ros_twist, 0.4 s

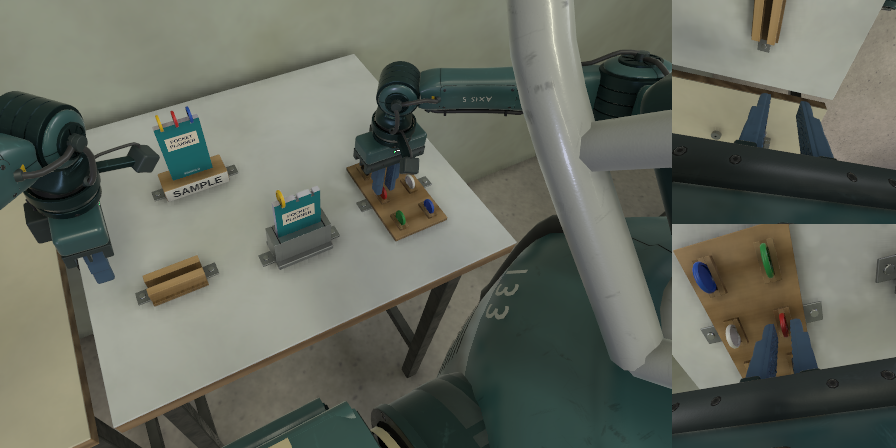R 509 -128 843, -1 2 -100, 1 100 2, 16. L 458 327 984, 1 11 -99, -100 1 -1, 30. Base. Camera 53 215 1492, 52 -28 -81, -46 -89 2

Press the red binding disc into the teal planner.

right_twist: {linear: {x: 0.000, y: 0.000, z: -0.019}, angular: {x: 0.00, y: -0.02, z: 0.00}}
right_gripper: {position: 0.016}
left_twist: {linear: {x: 0.000, y: 0.000, z: 0.000}, angular: {x: 0.00, y: 0.00, z: 0.00}}
left_gripper: {position: 0.030}
cmd_vel: {linear: {x: 0.000, y: 0.000}, angular: {z: 0.000}}
